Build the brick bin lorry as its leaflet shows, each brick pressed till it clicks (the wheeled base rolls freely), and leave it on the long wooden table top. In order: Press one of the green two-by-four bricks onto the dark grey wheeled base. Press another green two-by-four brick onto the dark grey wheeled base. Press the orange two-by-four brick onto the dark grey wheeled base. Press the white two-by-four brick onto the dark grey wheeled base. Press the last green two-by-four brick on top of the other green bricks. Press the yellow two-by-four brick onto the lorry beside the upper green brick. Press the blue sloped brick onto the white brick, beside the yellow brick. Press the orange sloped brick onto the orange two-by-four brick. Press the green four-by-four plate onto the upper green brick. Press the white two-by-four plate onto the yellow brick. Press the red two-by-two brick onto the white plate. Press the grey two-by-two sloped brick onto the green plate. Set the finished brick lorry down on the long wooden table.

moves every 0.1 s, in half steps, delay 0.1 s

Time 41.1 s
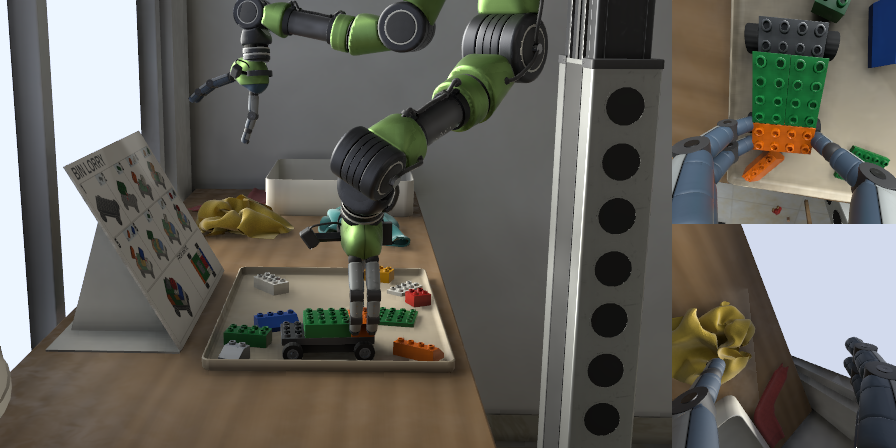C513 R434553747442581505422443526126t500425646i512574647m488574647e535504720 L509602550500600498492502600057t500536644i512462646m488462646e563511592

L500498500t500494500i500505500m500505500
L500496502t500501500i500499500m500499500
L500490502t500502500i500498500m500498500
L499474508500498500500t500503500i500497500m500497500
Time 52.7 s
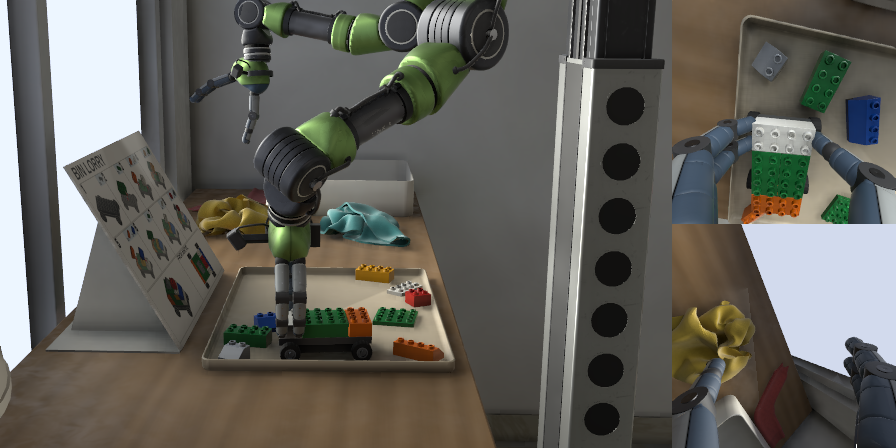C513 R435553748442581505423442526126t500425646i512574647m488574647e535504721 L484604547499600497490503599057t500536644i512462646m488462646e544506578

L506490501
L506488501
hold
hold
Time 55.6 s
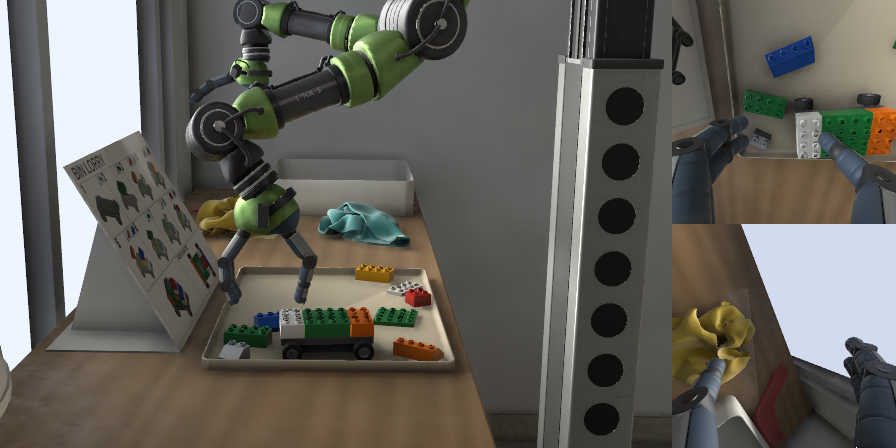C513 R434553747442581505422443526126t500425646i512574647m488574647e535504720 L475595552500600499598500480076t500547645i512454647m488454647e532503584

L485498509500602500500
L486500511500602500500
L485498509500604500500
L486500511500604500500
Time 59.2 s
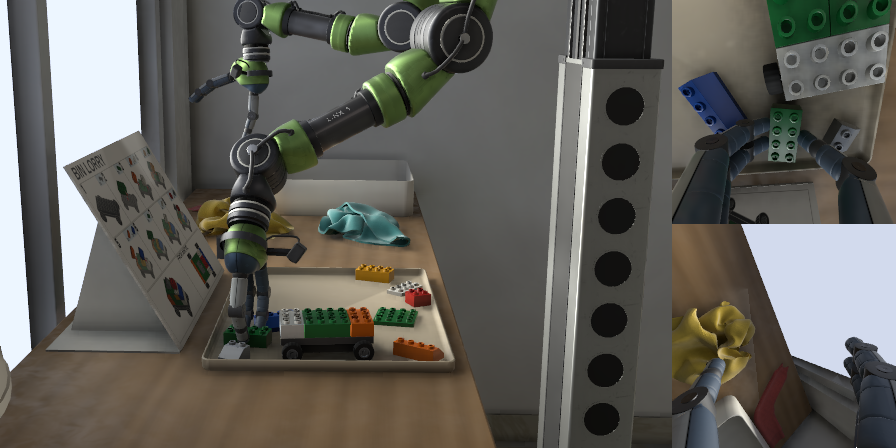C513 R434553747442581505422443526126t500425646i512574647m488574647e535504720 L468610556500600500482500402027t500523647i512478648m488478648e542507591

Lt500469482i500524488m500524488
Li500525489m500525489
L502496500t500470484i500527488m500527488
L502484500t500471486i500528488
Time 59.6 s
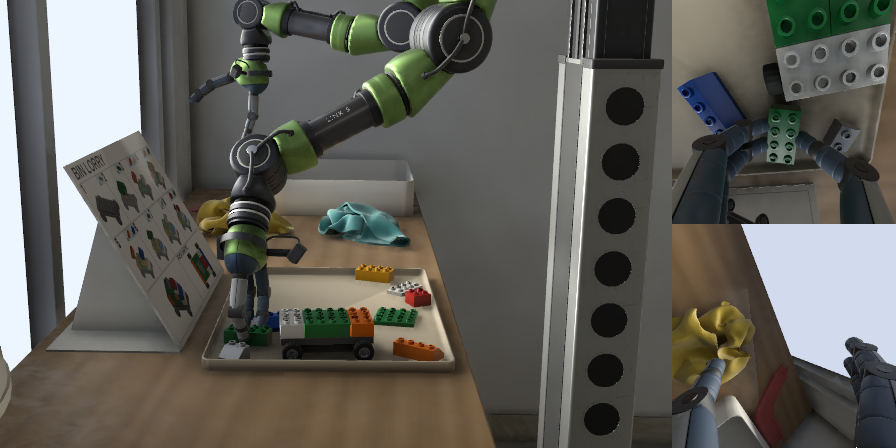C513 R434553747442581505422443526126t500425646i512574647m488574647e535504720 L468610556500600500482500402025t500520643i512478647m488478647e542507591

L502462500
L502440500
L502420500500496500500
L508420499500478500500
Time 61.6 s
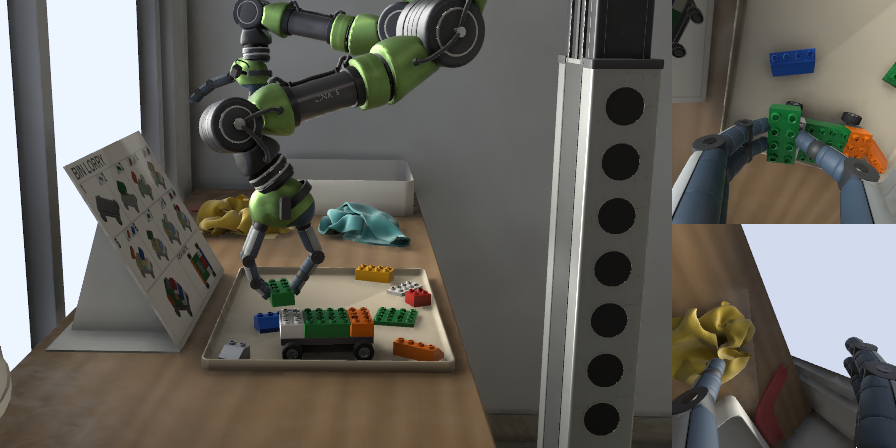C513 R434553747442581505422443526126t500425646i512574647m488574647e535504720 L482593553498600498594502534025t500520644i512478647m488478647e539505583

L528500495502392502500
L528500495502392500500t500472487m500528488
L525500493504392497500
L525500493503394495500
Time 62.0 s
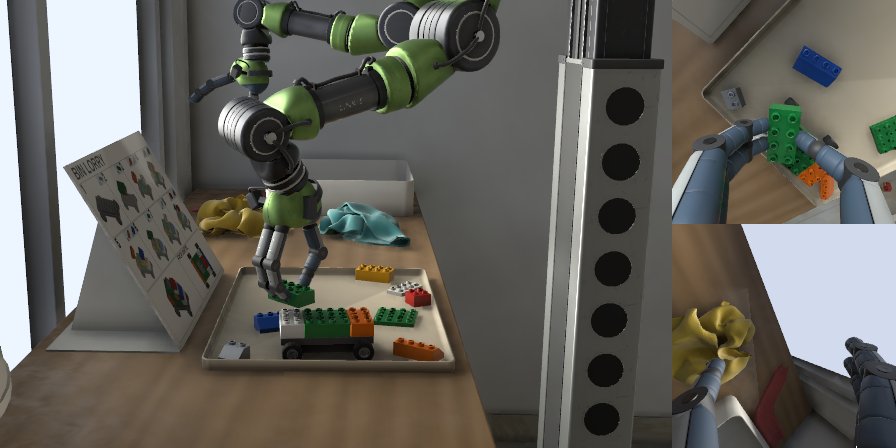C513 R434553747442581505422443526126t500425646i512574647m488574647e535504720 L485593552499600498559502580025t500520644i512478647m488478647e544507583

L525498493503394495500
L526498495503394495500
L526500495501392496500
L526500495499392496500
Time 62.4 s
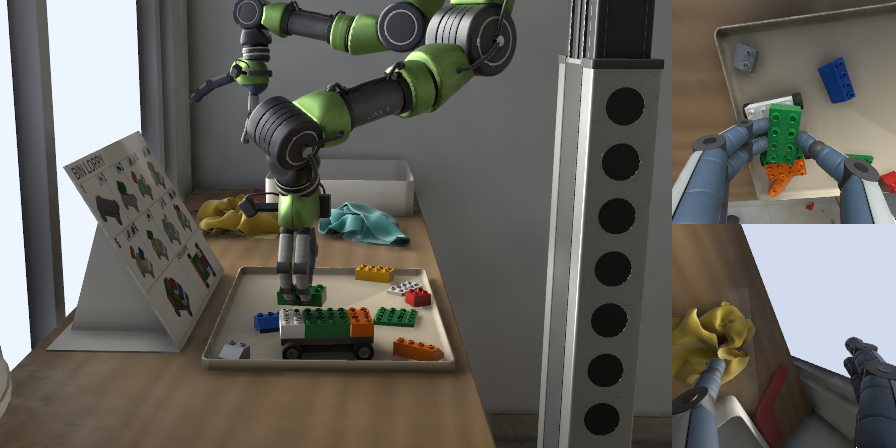C513 R434553747442581505422443526126t500425646i512574647m488574647e535504720 L489593551503600500506500600025t500520644i512478647m488478647e551509584

L526500495498392498500
L526500497498392498500
L528500495496392501500
L526498495496392501500
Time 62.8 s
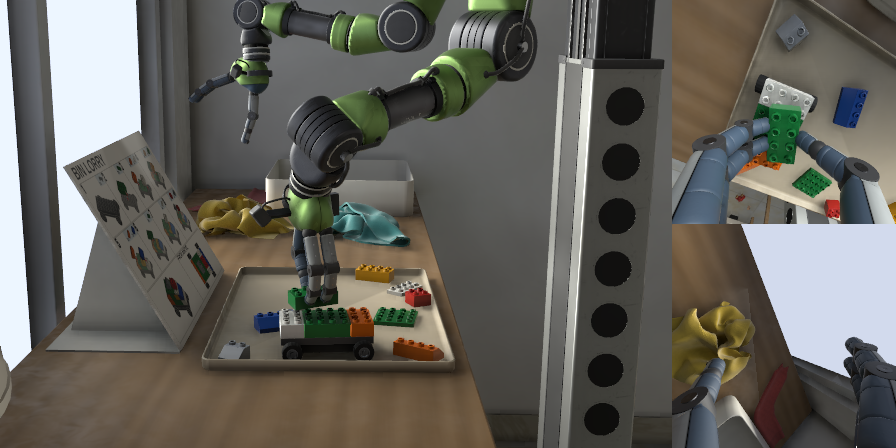C513 R434553747442581505422443526126t500425646i512574647m488574647e535504720 L493593550504600500449502586025t500520644i512478647m488478647e560511590

L528498495496392499500
L526498495496396499500
L524500496496402499500
L522500496496410501500
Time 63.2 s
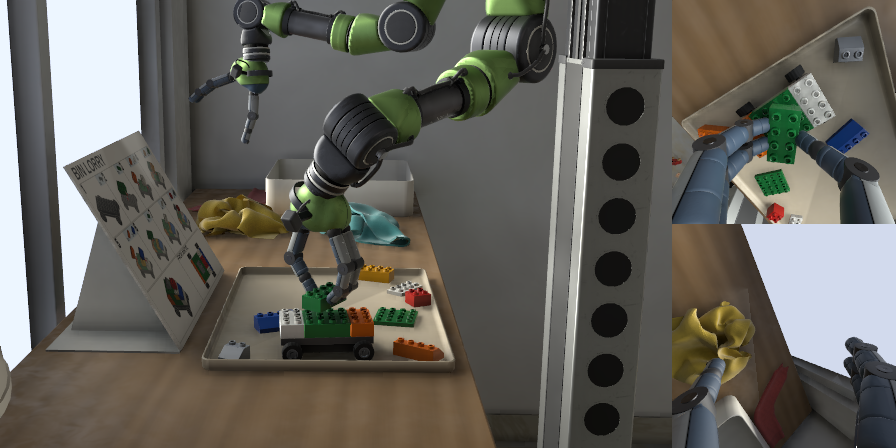C513 R434553747442581505422443526126t500425646i512574647m488574647e535504720 L497593549505600501411504545025t500520644i512478647m488478647e569511598

L518500499496422501500
L518500499496430501500
L516500497496436501500
L512498498496448501500i500529487m500528487
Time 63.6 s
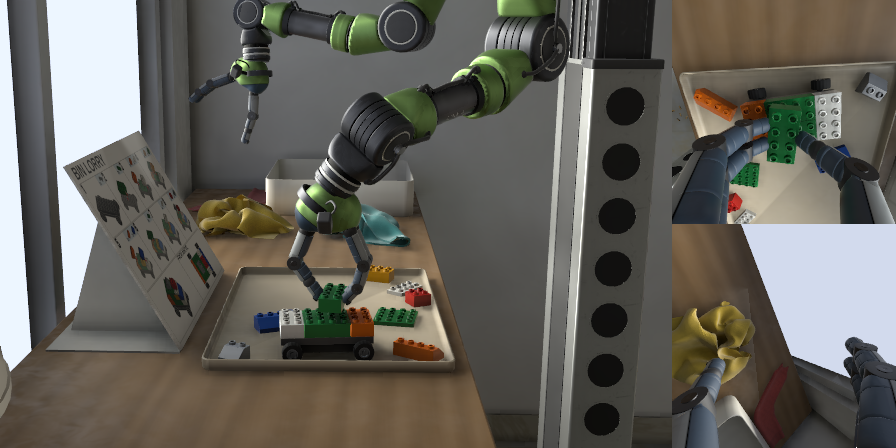C513 R434553747442581505422443526126t500425646i512574647m488574647e535504720 L499593549505600501400505505025t500520644i512478647m488478647e574511604

L508500499498466500500
L504498499
L502500500498494500500
hold
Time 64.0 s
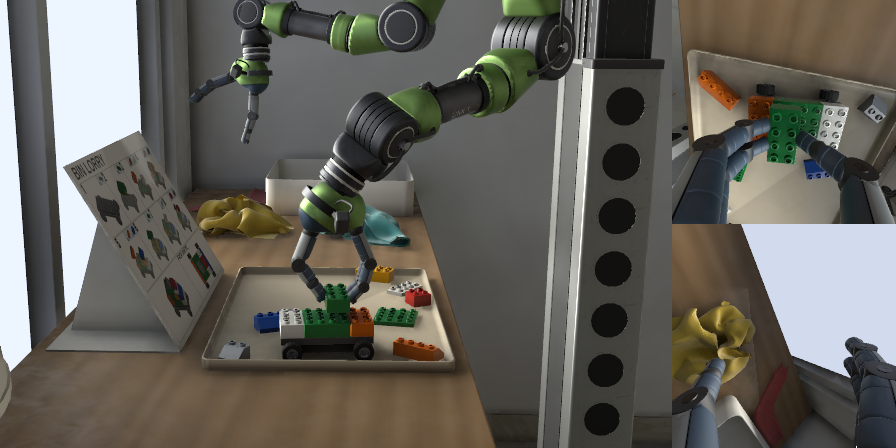C513 R434553747442581505422443526126t500425646i512574647m488574647e535504721 L500593549505600501401505490025t500520644i512478647m488478646e576511605

hold
hold
L504506499
L506512499
L504514499
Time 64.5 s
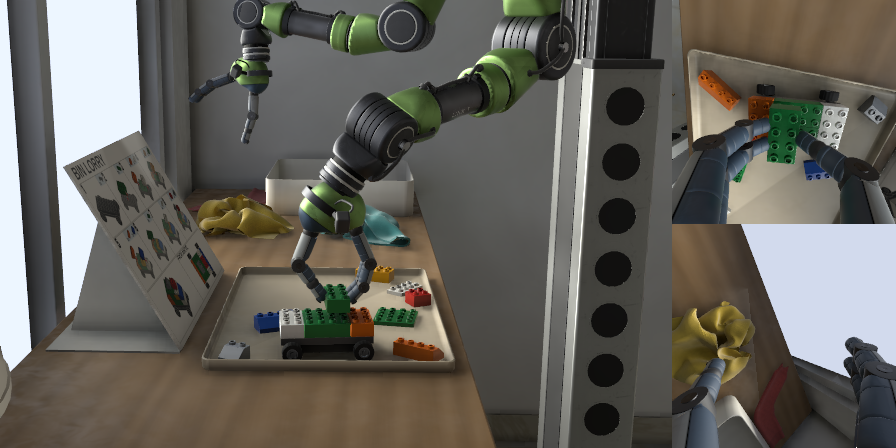C513 R434553747442581505422443526126t500425646i512574647m488574647e535504721 L500594549505600500401505490025t500520644i512478647m488479646e576511605

L504514499
L502510500
L502510502
L502508500
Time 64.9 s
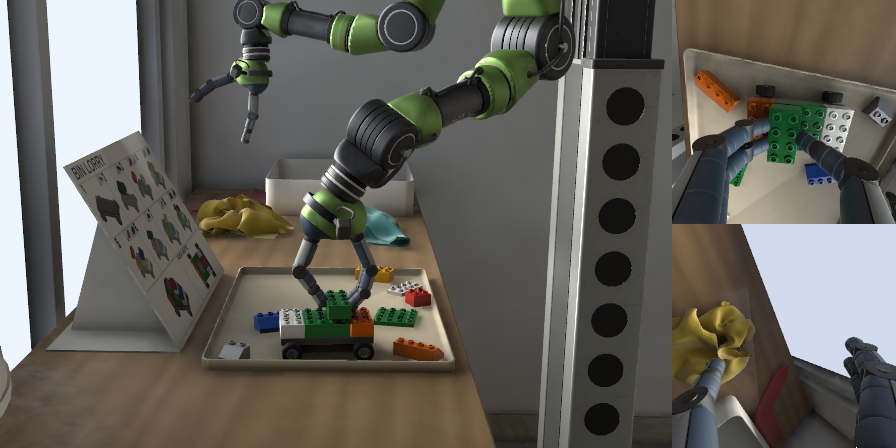C513 R434553747442581505422443526126t500425646i512574647m488574647e535504720 L500596549505600500401505490025t500520644i512478647m488479646e576511605

hold
L502506500t500472488
hold
hold
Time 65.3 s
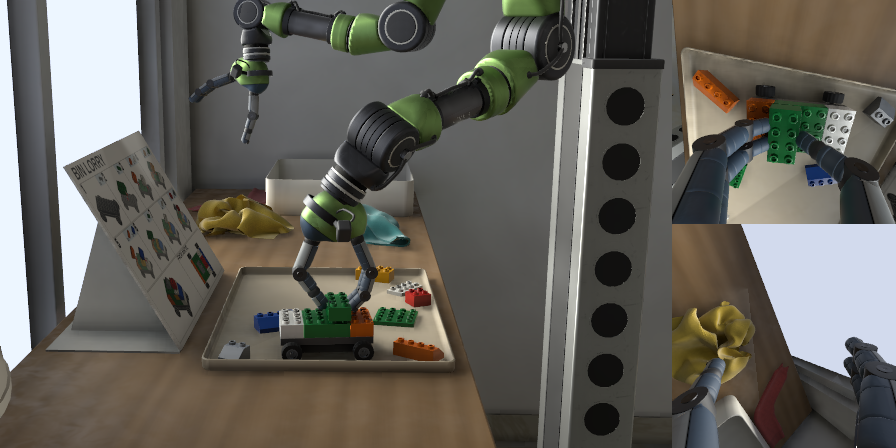C513 R434553747442581505422443526126t500425646i512574647m488574647e535504721 L500596549504600500401504490025t500520644i512478646m488479646e576511605

hold
hold
hold
hold
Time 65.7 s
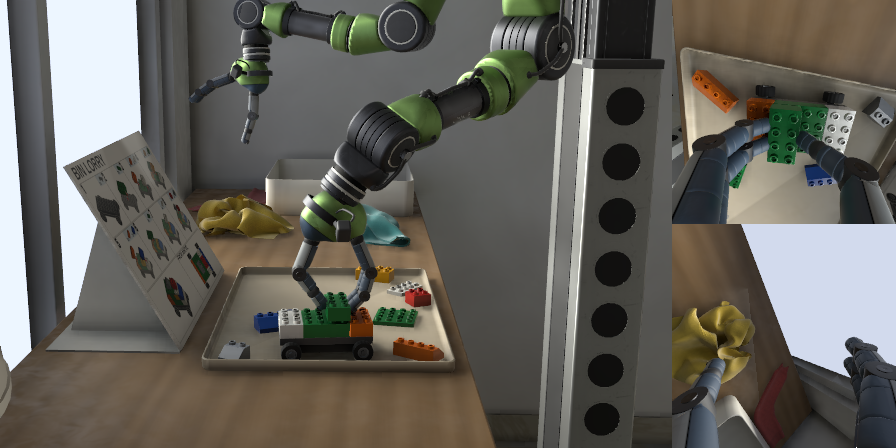C513 R434553747442581505422443526126t500425646i512574647m488574647e535504721 L500596549504600500401504490025t500521644i512479646m488479646e576511605

L504498499
L504494499
L502492500
L500494500502500498500
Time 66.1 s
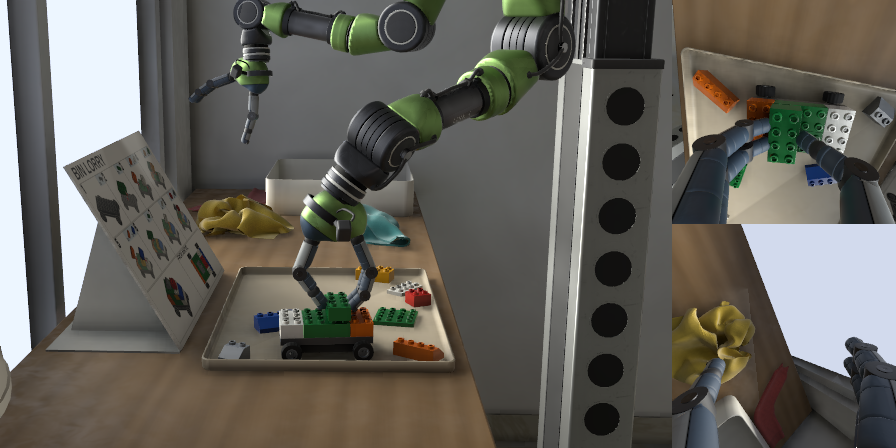C513 R434553747442581505422443526126t500425646i512574647m488574647e535504721 L500596549505600500401505490025t500521644i512479646m488479646e576511605

hold
hold
L502502500
L502504500
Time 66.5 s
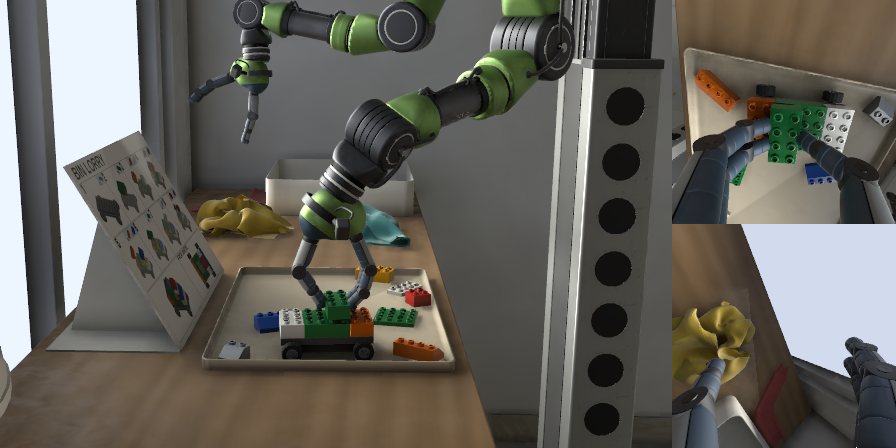C513 R434553747442581505422443526126t500425646i512574647m488574647e535504720 L500596549506600501401506490025t500521645i512479646m488479646e576511604

L502508500
L502508500
L502508500
L502508500
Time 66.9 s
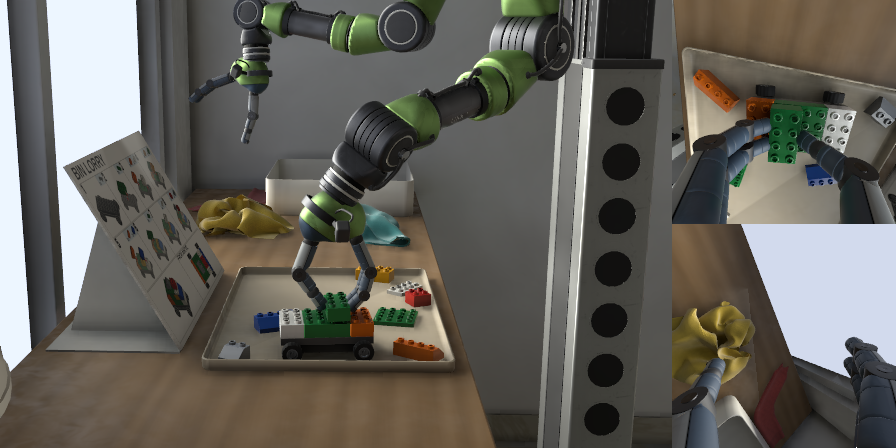C513 R434553747442581505422443526126t500425646i512574647m488574647e535504720 L500597549505600501401506490025t500521645i512479646m488479646e575511604

hold
hold
hold
hold
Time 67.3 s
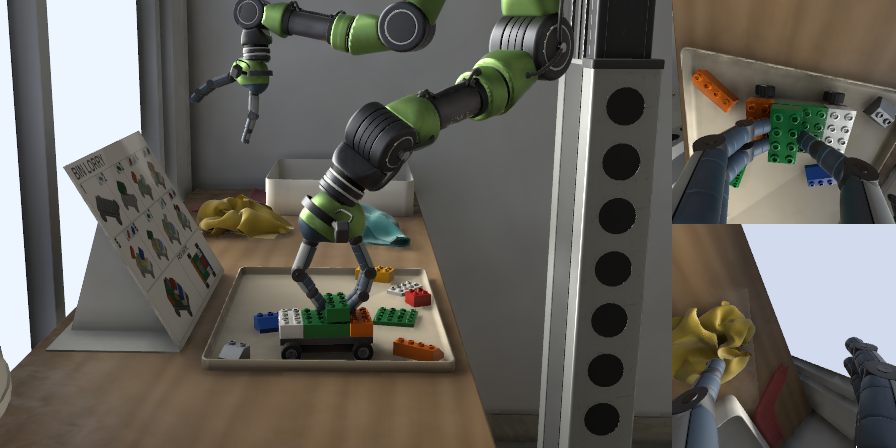C513 R434553747442581505422443526126t500425646i512574647m488574647e535504721 L500597549505600501401505490025t500521645i512479646m488479646e575511604

hold
hold
L504514501
L504522501
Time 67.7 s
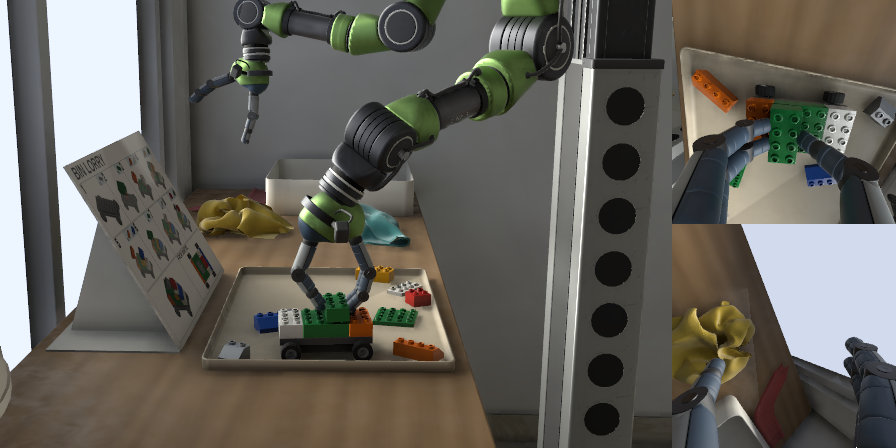C513 R434553747442581505422443526126t500425646i512574647m488574647e535504721 L500597549505600501401505490025t500521645i512479646m488479646e575511604

L504530501
L504534501
L506532501t500468484i500525490m500525491
L508528501
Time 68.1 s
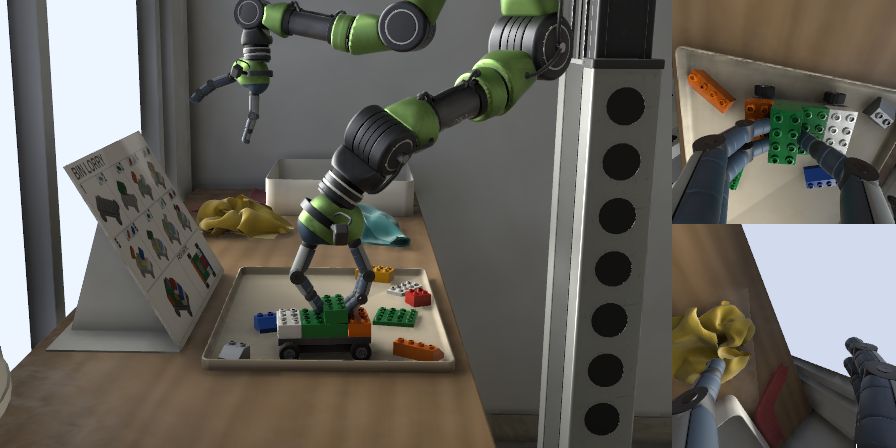C513 R435553748442581505423443526126t500425646i512574647m488574647e535504721 L499598549504600500401504490025t500521644i512479646m488479645e574511603

L508516501
L508504501
L508502501
L506502501
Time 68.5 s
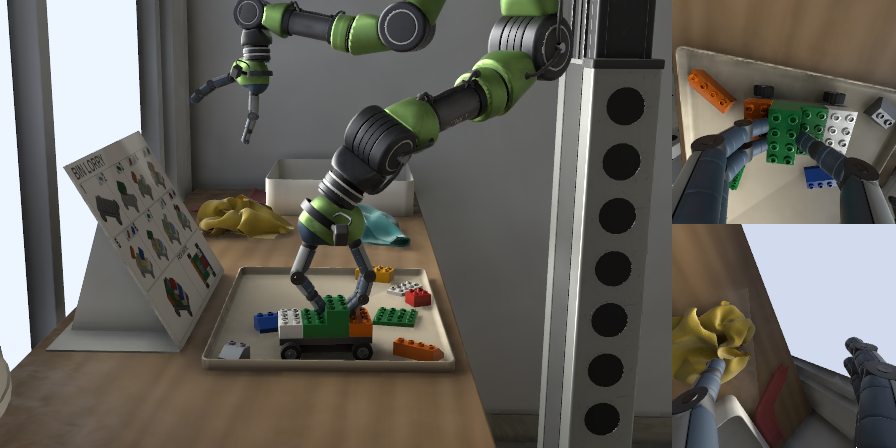C513 R434553747442581505422443526126t500425646i512574647m488574647e535504721 L500598549505600501401505490025t500520643i512478646m488478646e575511604

hold
hold
hold
hold
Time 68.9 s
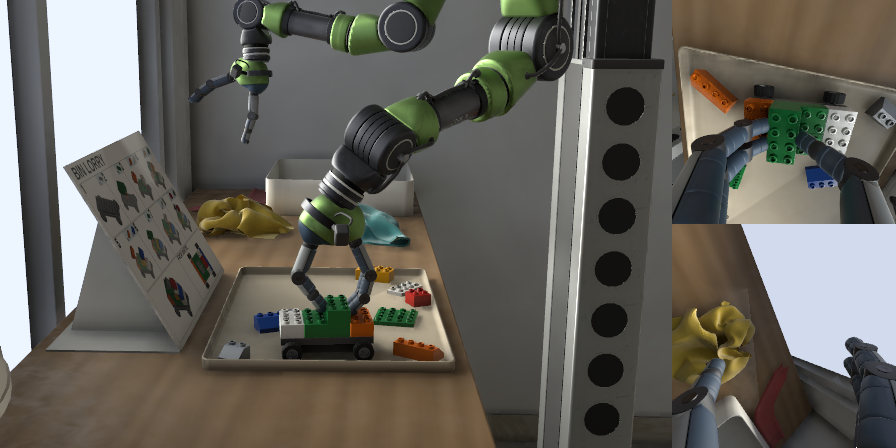C513 R434553747442581505422443526126t500425646i512574647m488574647e535504720 L500598549506600501401506490025t500520643i512478646m488478646e575511604

hold
Lt500472487i500526490m500526490
L502502500t500486495i500513496m500513496
Lt500501500i500500501m500500501
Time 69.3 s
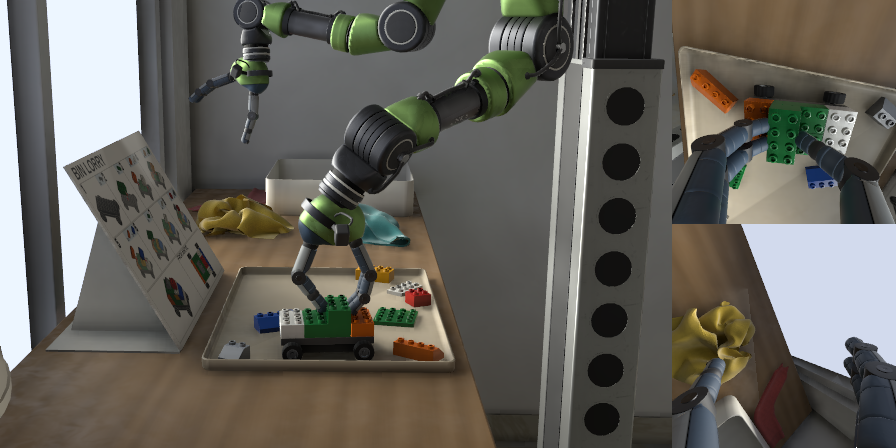C513 R434553747442581505422443526126t500425646i512574647m488574647e535504720 L500598549506600501401506490025t500520644i512478646m488478646e575511604

L502498500t500501500i500498500m500498500
L504494501500502500500t500502500i500497500m500497500
L503476504500510502500t500503500i500497500m500497500
L504460509500520502500t500507501i500495500m500494500
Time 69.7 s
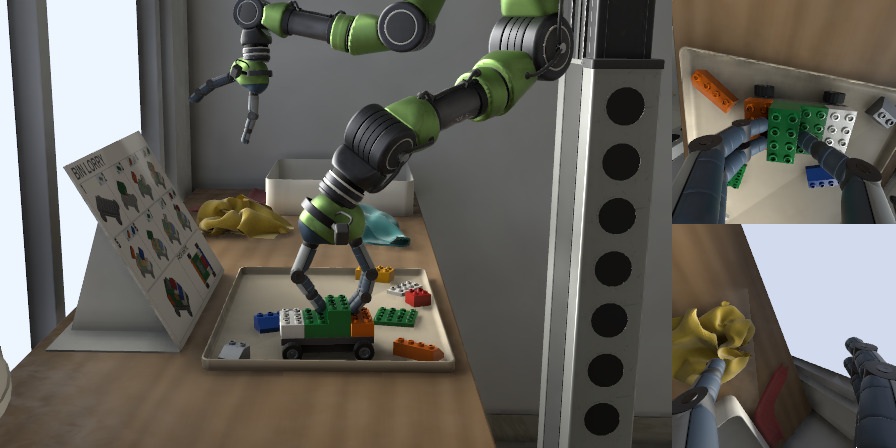C513 R434553747442581505422443526126t500425646i512574647m488574647e535504721 L500597549506600501401506492032t500523644i512474647m488475647e575511604

L506456521502544502500t500507501m500495500
L508464531504566501500
L509478541504586501500t500503501
L510488545504598501500
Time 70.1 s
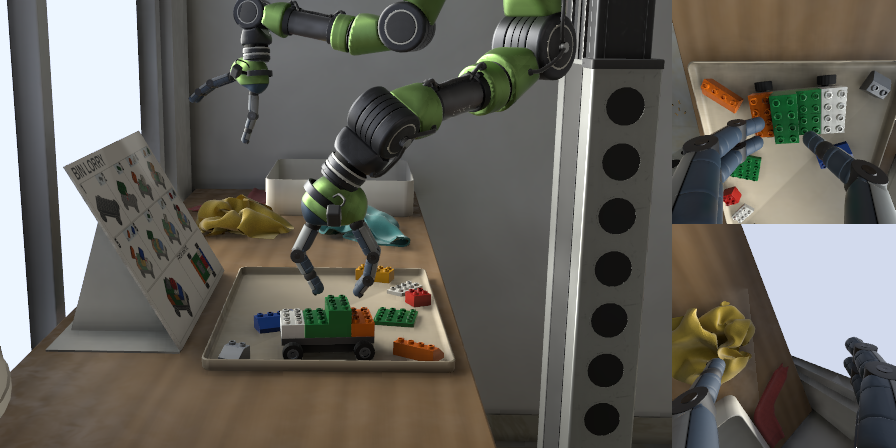C513 R434553747442581505422443526126t500425646i512574647m488574647e535504720 L501591553505600500402505521043t500530645i512470647m488470647e576511605

L509496549506604501500
L509498551506606501500
L509500551506608501500
L511498551506608501500
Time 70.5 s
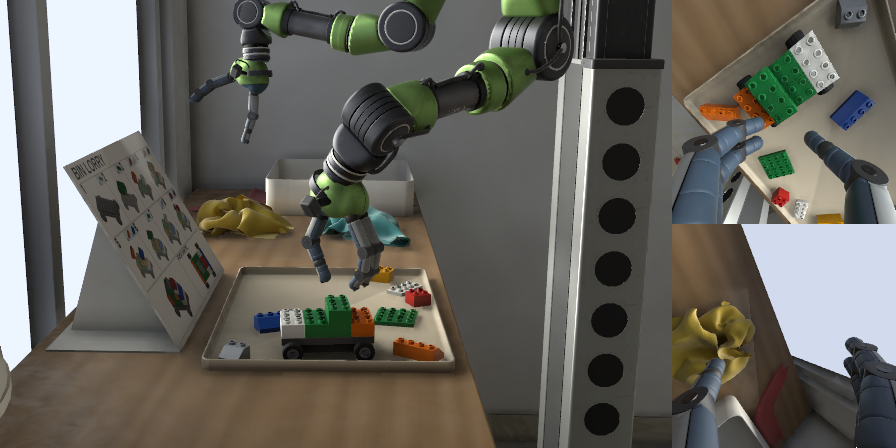C513 R434553747442581505422443526126t500425646i512574647m488574647e535504721 L502590561505600499429504570044t500531646i512470647m488470647e575511604

L511498549507608503500
L511498551507608503500
L511500549505608503500
L511500551501608506500
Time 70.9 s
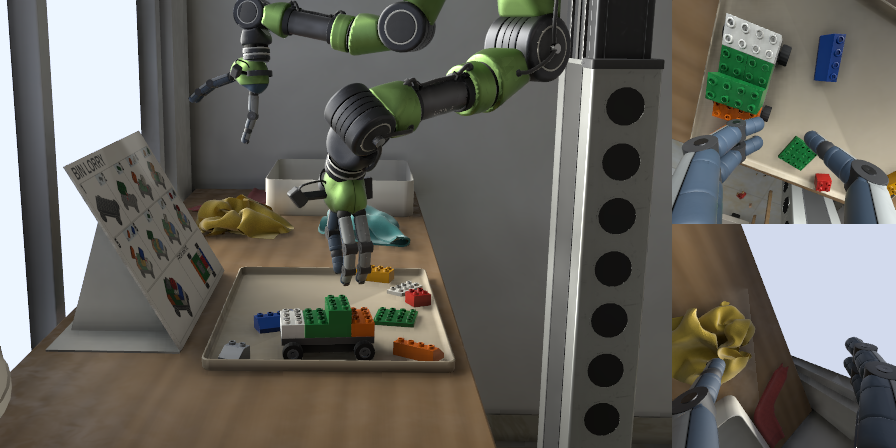C513 R434553747442581505422443526126t500425646i512574647m488574647e535504720 L504590569503600499480501598044t500531646i512470647m488470647e573511601

L513500550497606509500
L513500552496606511500
L513498550494606513500
L513498550492606514500
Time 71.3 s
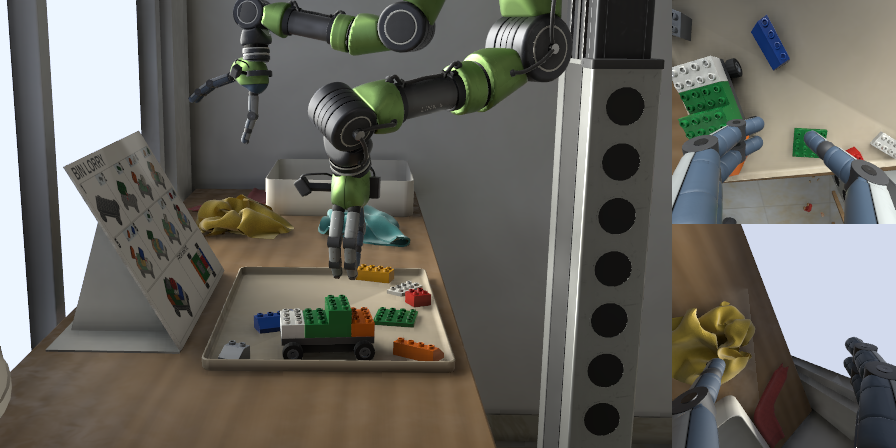C513 R434553747442581505422443526126t500425646i512574647m488574647e535504720 L505590576496600497537504593044t500531646i512470647m488470647e574511601

L513498550492606512500
L513500550492606510500
L511500551491606508500
L511500551491608506500
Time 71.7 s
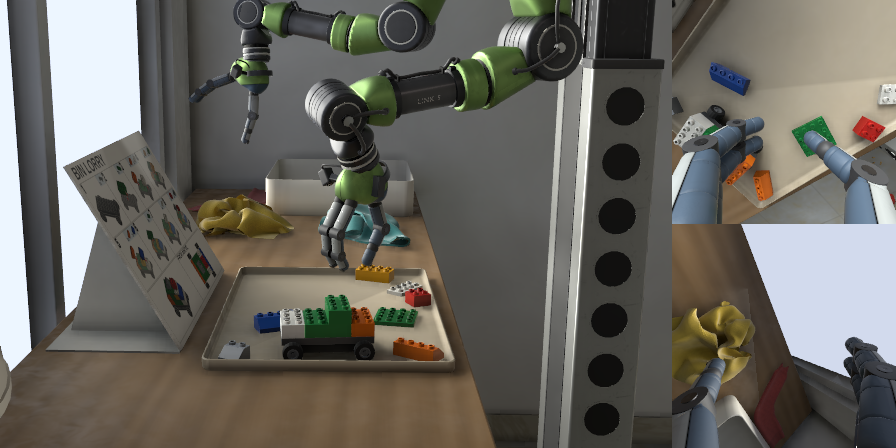C513 R434553747442581505422443526126t500425646i512574647m488574647e535504720 L507590584488599497581512557044t500531646i512470647m488470647e579511601

L511498551489608504500
L511498549488608502500
L511498549489606498500
L511500549489606496500
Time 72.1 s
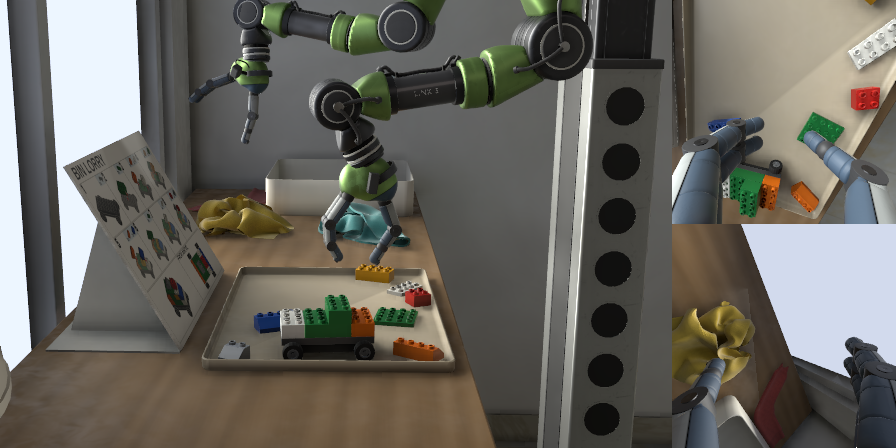C513 R434553747442581505422443526126t500425646i512574647m488574647e535504720 L508590592485599498599515501044t500531646i512470647m488470647e582510599

L511500551490606492500
L511500549492606489500
L509498549494606487500
L509498549493606485500
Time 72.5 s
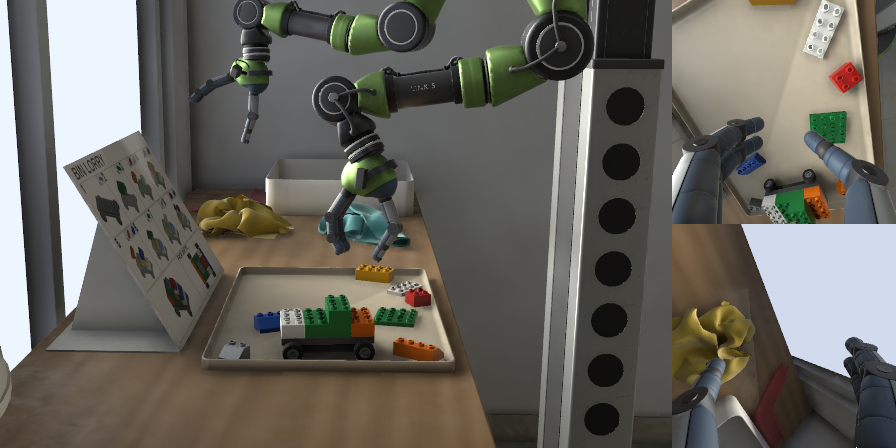C513 R434553747442581505422443526126t500425646i512574647m488574647e535504720 L510590600490600501584509446044t500531646i512470647m488470647e583510596

L509498549494606487500
L511500549494606487500
L511500549496608489500
L511500551498608490500
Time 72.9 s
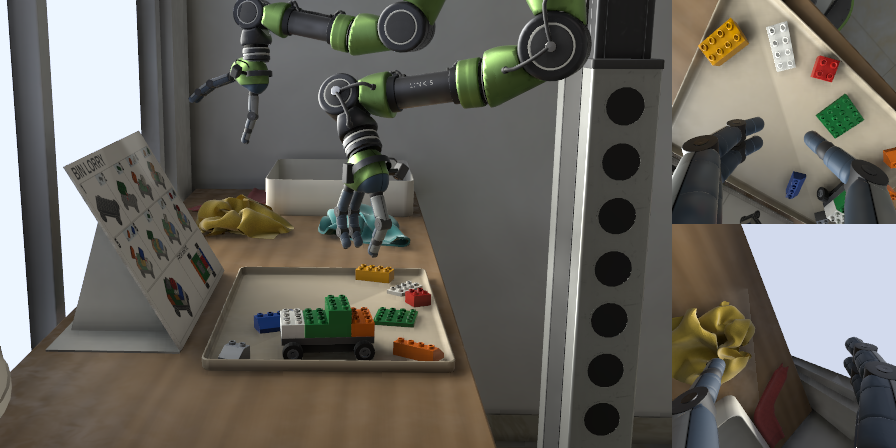C513 R434553747442581505422443526126t500425646i512574647m488574647e535504720 L511590608498600501541501409044t500531646i512470647m488470647e582510592

L511500551499608494500
L511498551500608498500
L511498549500608500500
L511498549502606500500
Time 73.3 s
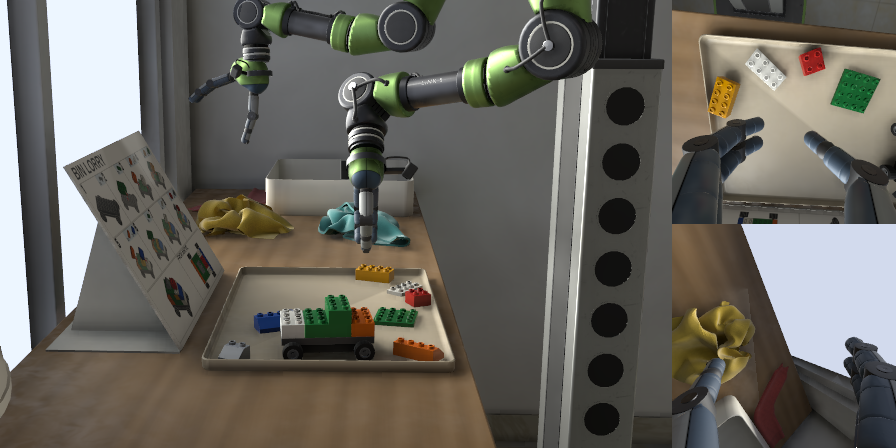C513 R434553747442581505422443526126t500425646i512574647m488574647e535504720 L512590616501600500483500401044t500531646i512470647m488470647e584510588

L511500549502606500500
L511500549502606502500
L511500551502608502500
L513498550502608502500
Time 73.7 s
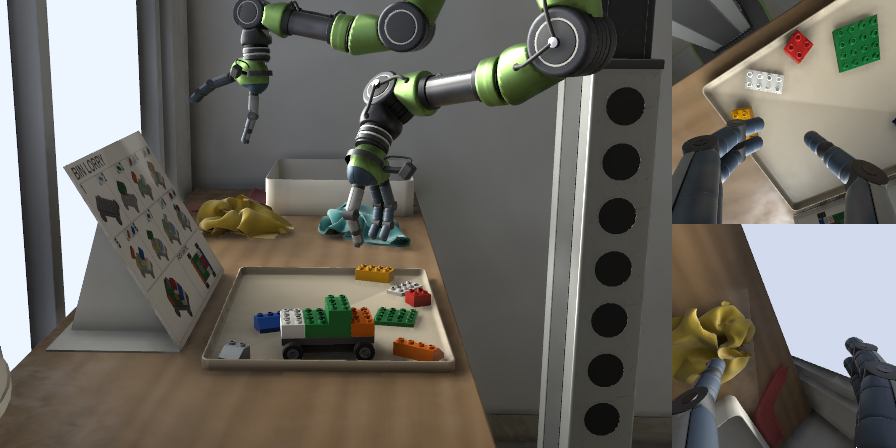C513 R434553747442581505422443526126t500425646i512574647m488574647e535504721 L514590624502600500432501427044t500531646i512470647m488470647e586508582

L513498550502608502500
L513498549502608502500
L511500549502608502500
L511502549502606502500
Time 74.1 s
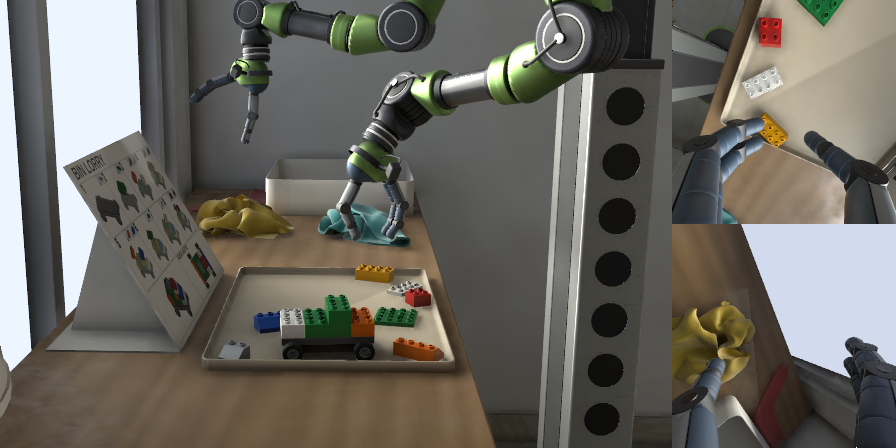C513 R434553747442581505422443526126t500425646i512574647m488574647e535504721 L515590632501600499403501477044t500531646i512470647m488470647e588507577

L510518547504602501500
L510538543504594501500
L508554531504568501500
L503560518
